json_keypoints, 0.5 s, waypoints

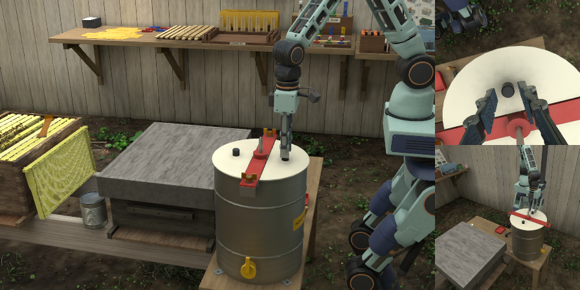R 390 264 404, -1 0 -100, 1 100 0, 38. Base. Camera 232 1605 1000, 24 -88 -40, -97 -25 -2
{"arm": {"points": [391.3, 263.8, 523.8, 389.9, 235.0, 403.7, 390.3, 292.8, 403.8]}, "base": [0.0, 0.0, 0.000]}

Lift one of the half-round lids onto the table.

{"arm": {"points": [391.1, 263.5, 511.7, 390.3, 235.0, 391.6, 390.7, 292.8, 391.8]}, "base": [0.0, -0.2, 0.000]}
